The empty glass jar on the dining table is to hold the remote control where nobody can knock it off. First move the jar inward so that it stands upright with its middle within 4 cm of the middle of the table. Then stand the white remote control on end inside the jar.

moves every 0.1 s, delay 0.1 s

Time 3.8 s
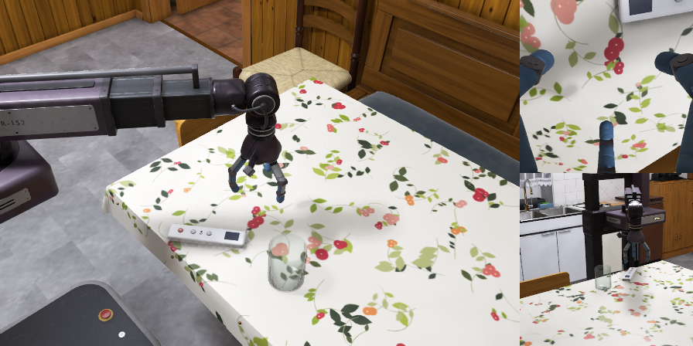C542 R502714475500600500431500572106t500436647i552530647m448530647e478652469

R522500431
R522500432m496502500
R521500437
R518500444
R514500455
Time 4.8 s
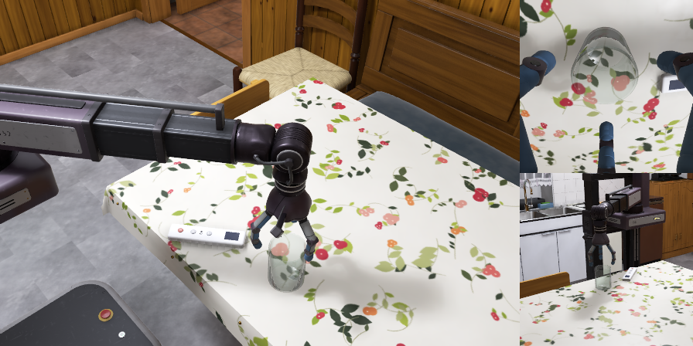C542 R517714432500600500431500572107t500438647i553531646m447531647e492652436

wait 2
R500501500
R500505500e500506500
R500514500e500514500
R500523500e500522500
R500531500e500528500
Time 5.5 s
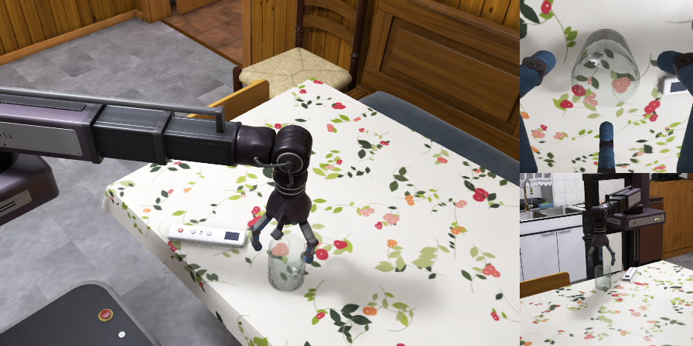C542 R517715432500600500431500572107t500438647i553531646m447531647e492654436

R500534500e500531500
R500531500e500531500
R500524500e500524500
hold
hold
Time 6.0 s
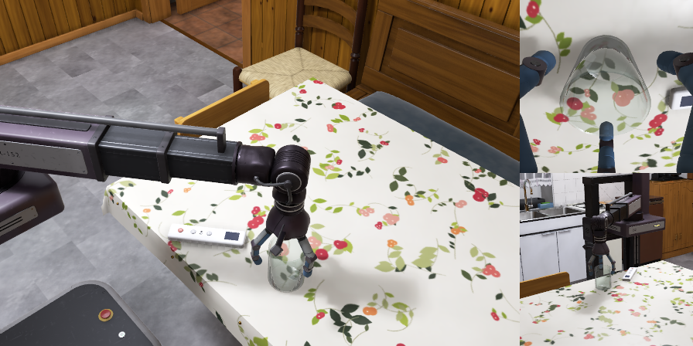C542 R517726432500600500431500572107t500438647i553531646m447531647e492665436

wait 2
Rt500503500i497498500m502499500
Rt500509500i493496500m507496500
Rt500513500i489494500m510494500
Ri489494500m510494500
Ri489494500m499500500
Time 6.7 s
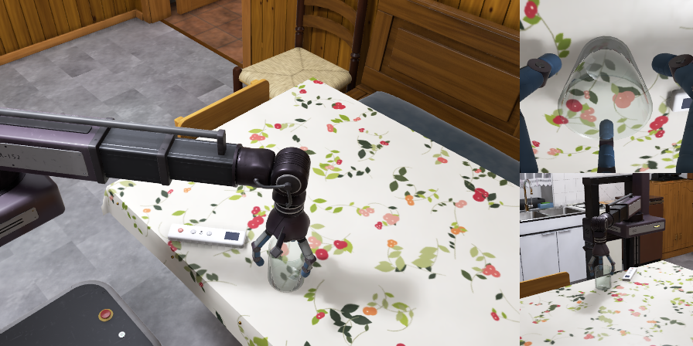C542 R517728432500600500431500572098t500444647i549528646m451529647e492666436

Rt500503500i489494501m496502500
Rt500504500i491495501
Rt500508500i501500500
Rt500501500i499499500m501500500
Rt500510498i486491496m516491499
